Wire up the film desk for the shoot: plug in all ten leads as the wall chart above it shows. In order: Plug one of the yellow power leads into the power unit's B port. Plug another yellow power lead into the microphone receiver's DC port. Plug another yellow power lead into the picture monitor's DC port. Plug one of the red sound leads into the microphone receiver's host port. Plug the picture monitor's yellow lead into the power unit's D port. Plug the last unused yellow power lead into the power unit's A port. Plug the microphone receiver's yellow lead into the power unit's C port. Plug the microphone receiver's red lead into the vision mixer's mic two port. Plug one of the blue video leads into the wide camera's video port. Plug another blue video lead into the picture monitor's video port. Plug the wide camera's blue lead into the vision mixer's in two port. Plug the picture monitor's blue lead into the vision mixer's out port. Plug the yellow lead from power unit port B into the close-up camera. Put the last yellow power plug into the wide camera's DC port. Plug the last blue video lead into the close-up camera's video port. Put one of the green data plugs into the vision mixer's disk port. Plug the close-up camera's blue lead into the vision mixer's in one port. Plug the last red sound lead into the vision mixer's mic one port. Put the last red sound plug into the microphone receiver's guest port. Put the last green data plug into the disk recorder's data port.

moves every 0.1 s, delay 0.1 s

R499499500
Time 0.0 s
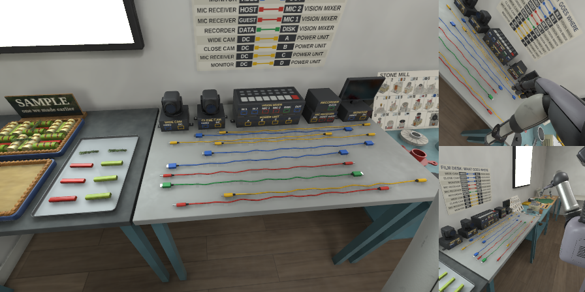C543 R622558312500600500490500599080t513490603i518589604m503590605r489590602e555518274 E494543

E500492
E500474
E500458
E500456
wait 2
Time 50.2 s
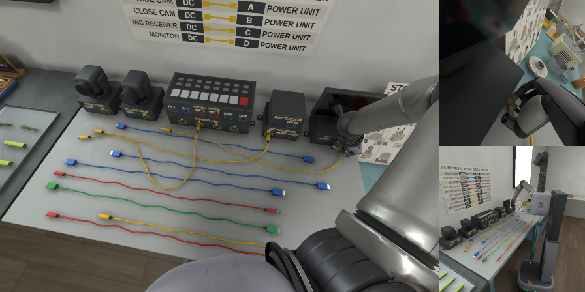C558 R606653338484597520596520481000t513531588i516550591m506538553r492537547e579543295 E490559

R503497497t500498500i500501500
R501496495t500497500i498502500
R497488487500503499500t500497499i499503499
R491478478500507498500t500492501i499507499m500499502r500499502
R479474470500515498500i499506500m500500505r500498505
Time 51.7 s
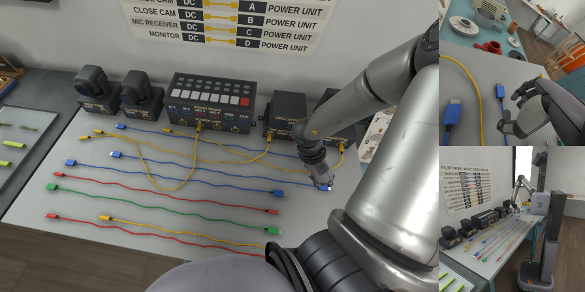C559 R571642308511598519555510417013t514522590i514557592m506537562r492534555e562529294 E490559

R444498467496531498500
R446498468496531498500
R449499469496530499500
R451500471496530500500
R454503472496530500500
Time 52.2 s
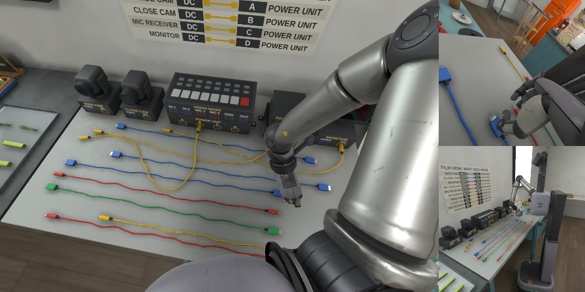C559 R550642294520598507515505401013t514522590i514557592m506537562r492534555e557530298 E490559

R460509477496527500500e506519511
R468514481496522500500e510524513
R480513488497514501500e511521510
R489508494499507501500e507512505
hold
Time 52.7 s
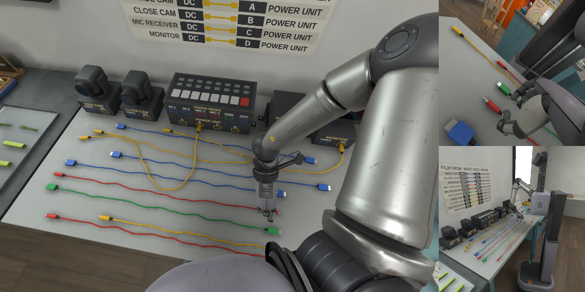C559 R537646286521598496483500401013t514522590i514557592m506537562r492534555e559537302 E490559

hold
R499499499
hold
R501503499
R505509498
R507516497
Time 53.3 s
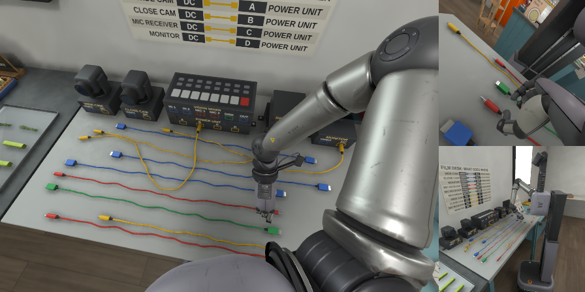C559 R536646285520598496482500402013t514522590i514557592m506537562r492534555e560538303 E490559

R507521497
R505522498
R502519499
R500513499
hold
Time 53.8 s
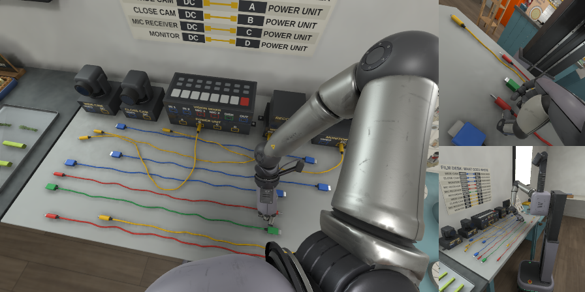C559 R539655285520598496482500402013t514522590i514557592m506537562r492534555e559545306 E490559

R499502499
hold
Rt501505500i501495500
hold
Ri501494500
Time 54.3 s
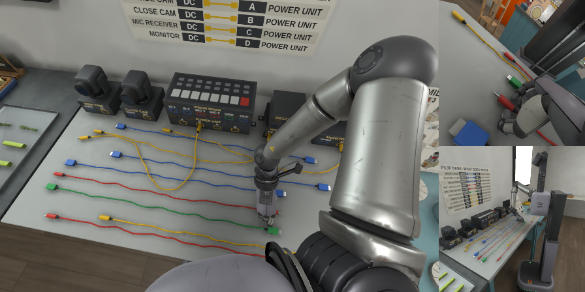C559 R539656285520598496482500402009t514524590i515555592m506537562r492534555e559546307 E490559

Rt500502500i500495500
Ri500495500
Rt500501500i501495500
Rt500502500i500498500
Rt500503498i501495497
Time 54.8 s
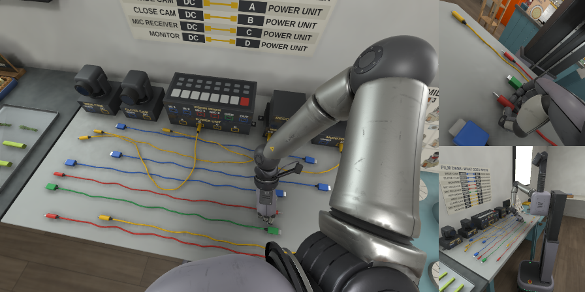C559 R539656285520598496482500402003t515527591i515548593m506537562r492534555e559546307 E490559

Rt502512493i503487491m500500498r500500498
Rt503520487i505481484m500500497
Rt503522486i505480484r500500497
Rt503523486i505479484m500500497
Rr500500498
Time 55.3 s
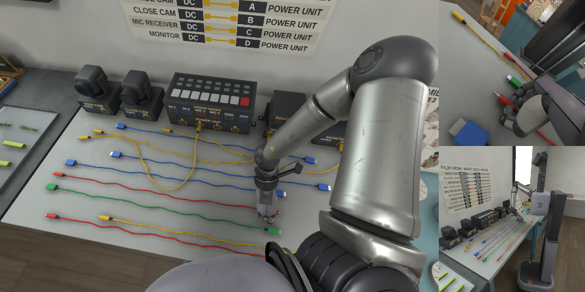C559 R539656285520598496482500402000t515529589i516547591m506537559r492534552e559546307 E490559

Ri505478483m500500497r500500498
Rt503522485r500500498
hold
R499497500500499500500m500500498r500500498
R500485504501495500500
R502472508501489500500
R504469515503481500500i506478481m500501498r500501498
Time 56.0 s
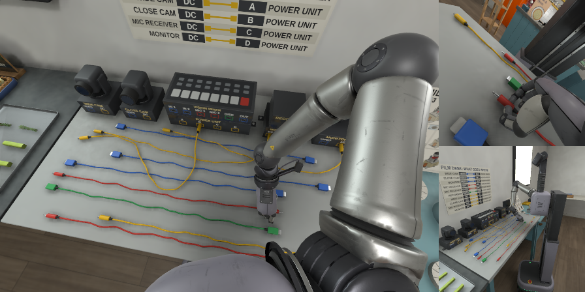C559 R539654285520598497485500401000t515529590i516547592m506537554r492534549e559545306 E490559

R505476520504474499500
R507486525504469499500
R507492527504467500500
R508496529504467501500r500501500e481491500
R508498530504467501500
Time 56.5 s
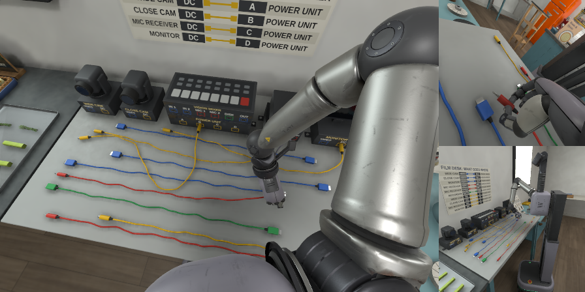C559 R542646295519598510524505403001t515529590i515546592m506538553r492535547e555536303 E490559

R509499530504467501500
R509499531504467502500
R509499531504467502500
R509499530504467503500
R509498529504467503500
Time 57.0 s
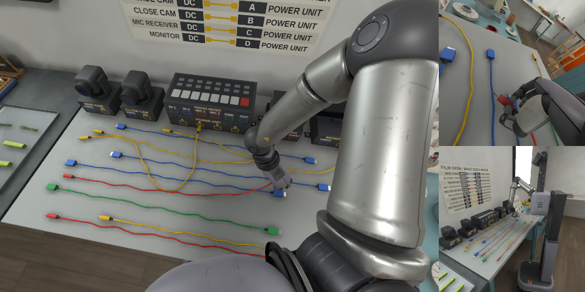C559 R546646309508597522566511426001t515529590i515546592m506538553r492536547e549534303 E490559

R510498528504467503500
R509499526503467504500
R509501525502467504500
R509505523502470504500
R509509521502475503500
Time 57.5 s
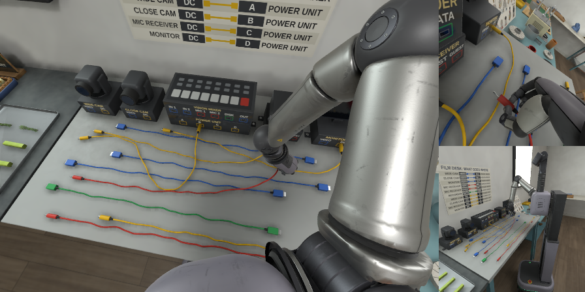C559 R549646320490596525592518465001t515529590i515546592m506538553r492536547e550531301 E490559

R507508514501483502500
hold
hold
R499499500
hold
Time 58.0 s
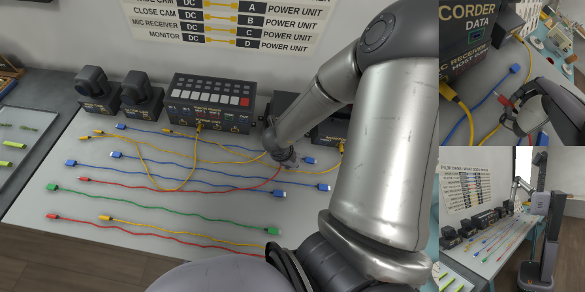C559 R551649325483596524596521483001t515529590i515546592m506538553r492536547e551532301 E490559

R499499500
R501501504
R503504511
R504507518501499499500
R506508525
R506508527501498500500
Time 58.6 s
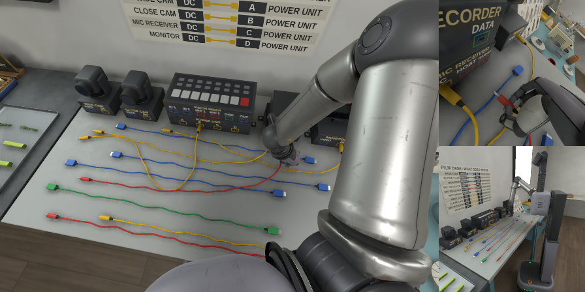C559 R552650328483596524596521483001t515529590i515546592m506538553r492536547e551534302 E490559

R506505528
R504503525
R503501520
R502500516
R501499514
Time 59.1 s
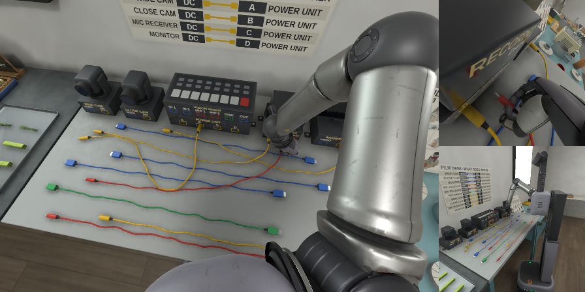C559 R555653339483595524597521485001t515529590i515546592m506538553r492536547e553538305 E490559

R501499512
R501499510
R500499511
R499499512
R498500513
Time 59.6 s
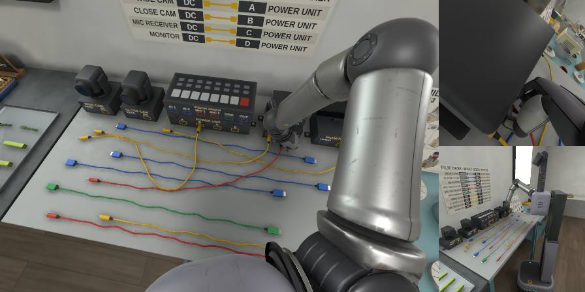C559 R556653344483596524597521485001t515529590i515546592m506538553r492536547e554540306 E490559

R497500514
R495501515
R493501513
R492501512
R492501512
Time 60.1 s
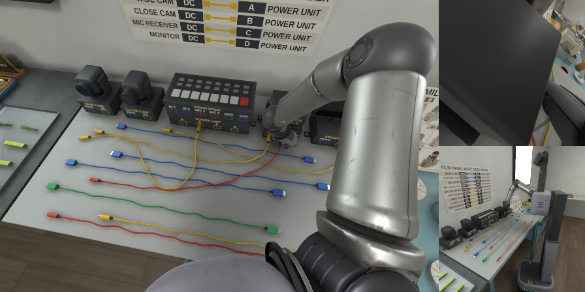C559 R555653347484596524597521484000t514530590i515547592m506538553r492536547e554542308 E490559

hold
hold
hold
R497499504500500500500t502511494i503487492
R501498498t501500500i500499500e498494497
R502498496t500498500i500501500
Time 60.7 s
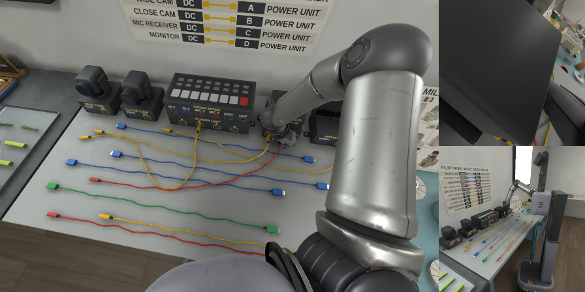C558 R555653347484596525597521484000t513530589i515548592m506538553r492536547e553542308 E490559

R501496495t500497500i500502500
R498485491500498499500t500496500i500502500
R493473487500494498500t500492500i499507499m500499502r500499502
R481470488500486495500t500493501i499508499m500499505r500499504
R469475491500479493500t501497501i500504500r500499504
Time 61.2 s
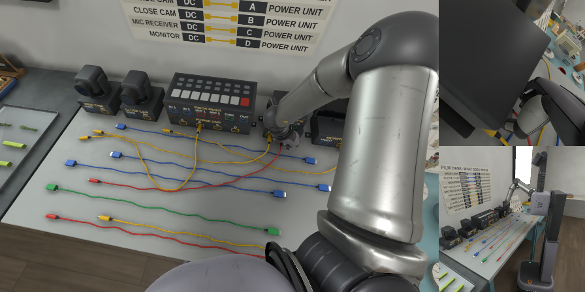C559 R555649343484596524597520486007t513525589i515552592m506538553r492535548e553537303 E490559

R460483493500474491500t500496501i499505500m499500505r500499505
R456489491501472491500m499500505r500499504
R458491481502471491500t500497500
R461493471502471492500r500500502
R468493465502474493500m500500501
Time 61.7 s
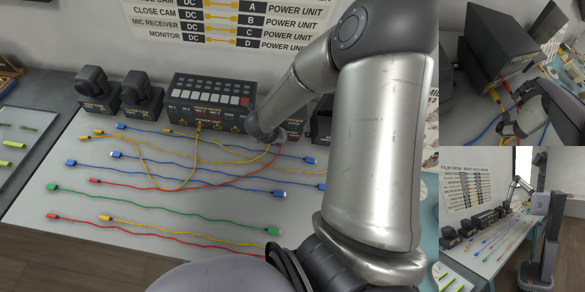C559 R540641339487597520597509521017t513519590i514560592m505537561r492534554e541529300 E490559

R475495466502478494500
R485497476502486496500
hold
R497499496
R499499499500499500500
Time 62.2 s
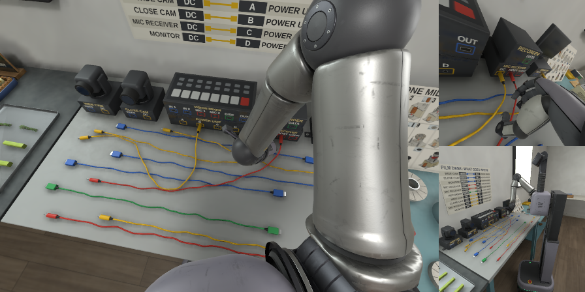C559 R531640328490598520588500548018t514518590i514561592m505537562r492534555e531526298 E490559

hold
hold
hold
B500503500
B501511500
B501522500
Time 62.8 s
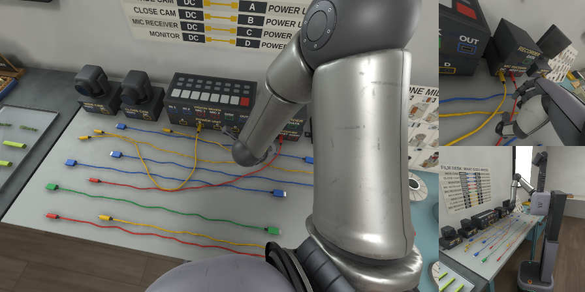C559 R531640328489597519588500548018t514518590i514561592m505537562r492534555e530526297 E490559

B502533500
B503543500
B503552501
B503559501
B503563500
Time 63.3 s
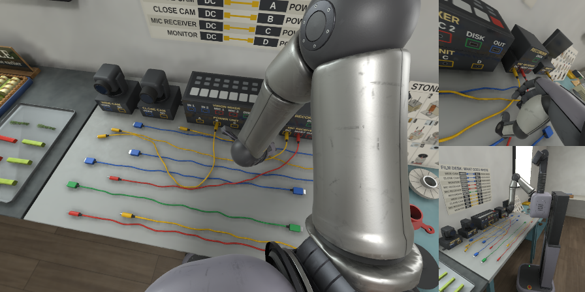C559 R530640328489597519588500548018t514518590i514561592m505537562r492534555e530526297 E490559

B504565500
B504565501
B504564501
B503560500
B503554500
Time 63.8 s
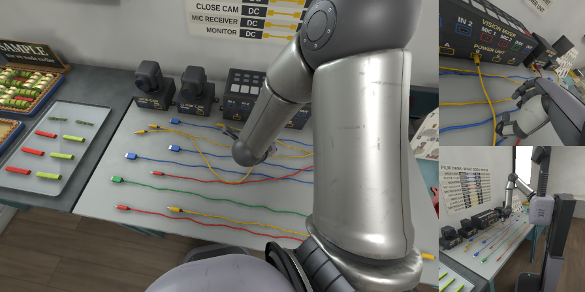C559 R531639328489598519588500548018t514518590i514561592m505537562r492534555e532526298 E490559

B503545500
B502536500
B501526500
B501514500
hold
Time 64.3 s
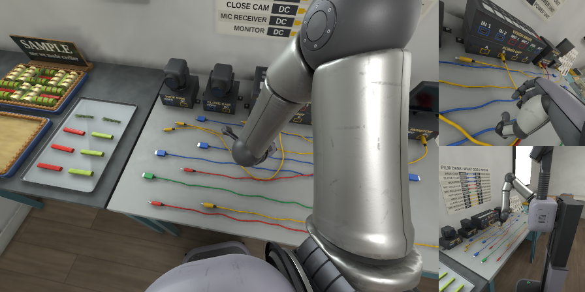C559 R531639328490598519588500548018t514518590i514561592m505537562r492534555e532526298 E490559

hold
hold
hold
hold
hold
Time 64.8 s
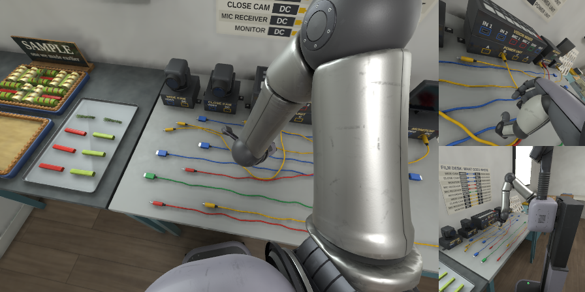C559 R531640328489598519588500548018t514518590i514561592m505537562r492534555e531526298 E490559

hold
hold
E493498
E471492
E441484
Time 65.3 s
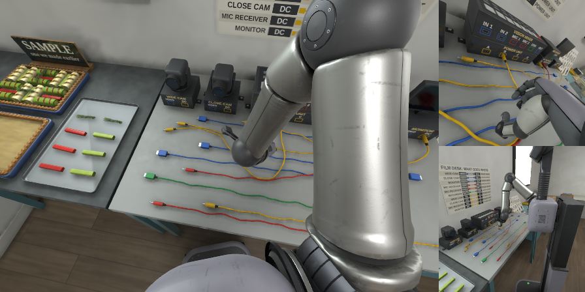C559 R530640328489598519587500549018t514518590i514561592m505537562r492534555e531526298 E490559

E417477
E413476
E432481
hold
hold
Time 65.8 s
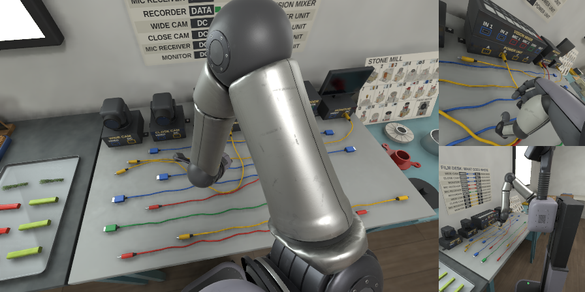C553 R494641331483598514564500577018t514518590i514561592m505537562r492534555e506528303 E468553

hold
hold
hold
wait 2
R492500510499497499500t499492500i499508499
R483500521498494499500t499486506i499516508
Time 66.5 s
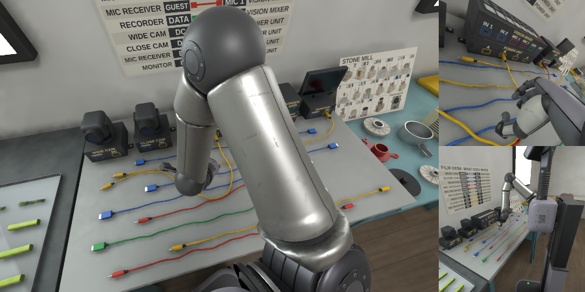C552 R488642330482598513559500581018t514518590i514561592m505537562r492534555e501528303 E465552

R473501534497490498500t499483512i499521514
R467502542496487497500t500482512i500517511
R468502544495483495500t500485507
R473503541495479494500t500492502i500503500
R480503536495476493500t500497500i500502500
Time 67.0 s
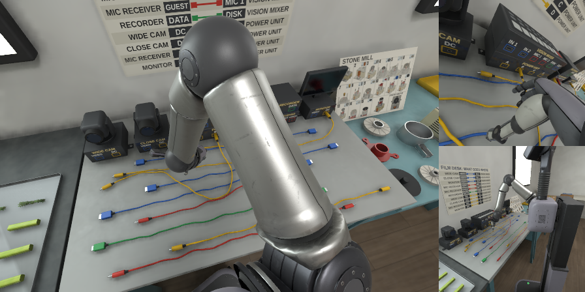C552 R477643345485599504544503590055t513493604i513585605m505537562r492534555e500531305 E465552

R485503532495475492500t500499500
R488503529495476492500
R489502526496479493500t500498499i500502499
R492501517498486496500
hold
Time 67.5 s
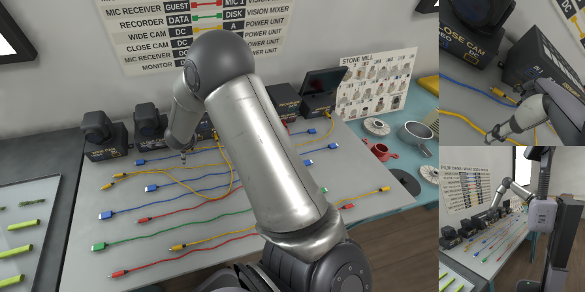C552 R471645359497600493512507599058t513491603i513586605m505537562r492534555e501537310 E465552

hold
hold
hold
hold
hold
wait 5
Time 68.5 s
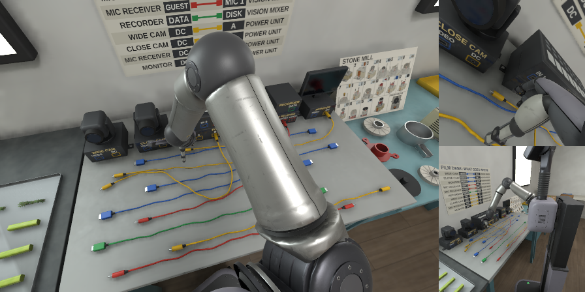C552 R471644359497600494510507599059t513490603i513586605m505537562r492534555e501537310 E465552

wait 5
R496506499
R493513499500499499500
R491520499
R492523499
R495521499500500500500
R498516498
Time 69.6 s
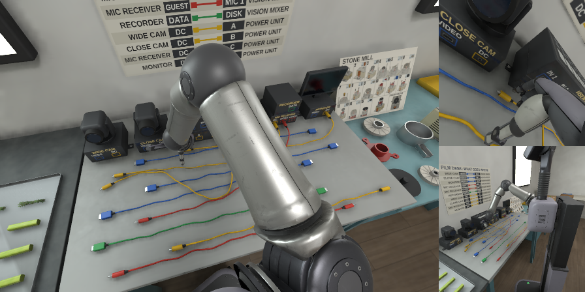C552 R469650359498600493509507599059t513490603i513586605m505537562r492534555e498542311 E465552

R501509493
R503504488
R504501484
R504499483
R503499487
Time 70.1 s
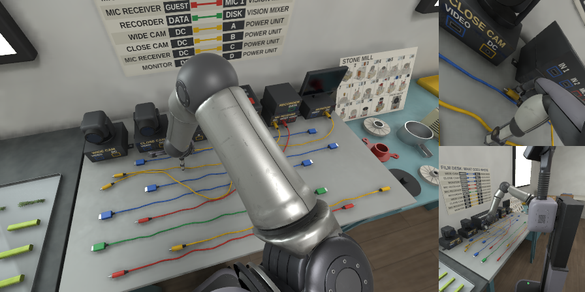C552 R469655357498600493509507599059t513490603i513587605m505537562r492534555e496544312 E465552

hold
R500499497
hold
hold
hold
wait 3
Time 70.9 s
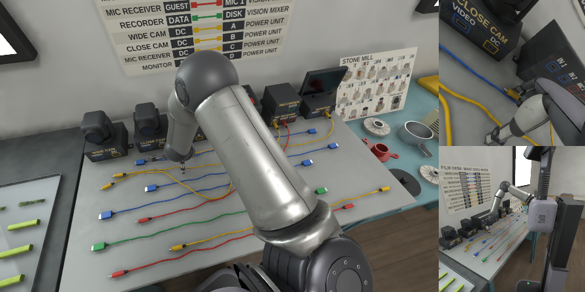C552 R470655354498600493509507599059t513490603i513587604m505537562r492534555e496543311 E465552

R501486498
R503473496500499501500t500505501i500496501
R512468493502495504500t500511499i500490496
R520472493503490508500t500515493i500488491
R519483508504485512500t500515487i500490488
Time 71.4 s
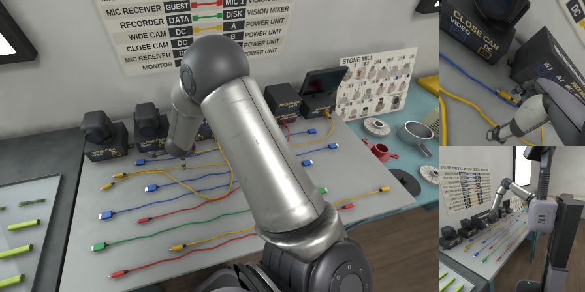C552 R472647353496600494506506600047t513497603i512578605m505537562r492534555e499537310 E465552

R512493527503482515500t500511489i501491489
R505506534503485513500t500510493i501490494
R501515530502489509500t501510497i501490497
R499514517t500506499i500495499
R499507507t500503500i500495500
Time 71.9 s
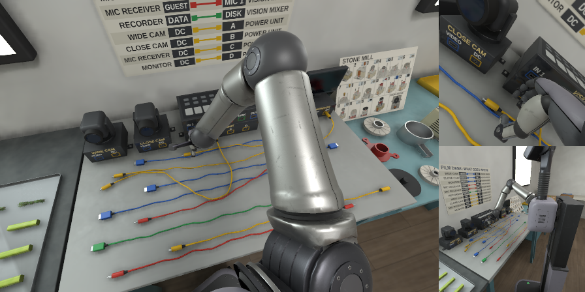C552 R475647362480598496485501599021t514516591i514562591m505537562r492534555e521540318 E465552

Ri501496500
hold
Rt500502500
Rt500501499i500498499
Rt501506498i501493498m500500499r500500499
